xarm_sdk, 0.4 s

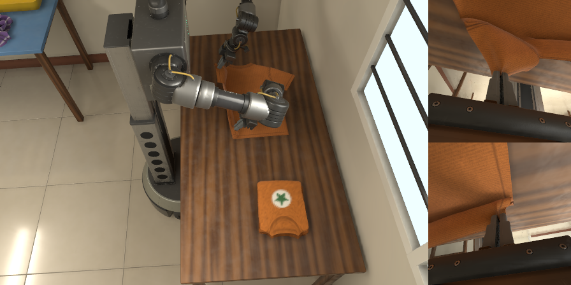R 322 -117 56, -59 0 -81, 0 -100 0, 3. L 263 212 136, -47 0 -88, 0 -100 0, 3. Base. Camera 224 -1057 1427, -1 53 -85, 100 -5 -4
right.set_servo_cartesian([321.7, -117.5, 55.7, 180.0, 35.9, 0.0])
right.set_gripper_position(26)
left.set_servo_cartesian([262.9, 212.4, 135.6, 179.9, 28.0, 0.1])
left.set_gripper_position(25)
base.move(0.0, 0.0, 0.0)

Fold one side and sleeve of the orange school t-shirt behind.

right.set_servo_cartesian([322.8, -117.7, 55.4, 180.0, 37.0, 0.1])
left.set_servo_cartesian([270.0, 212.8, 132.1, 179.9, 30.2, 0.1])
left.set_gripper_position(27)
base.move(0.2, 0.0, 0.0)
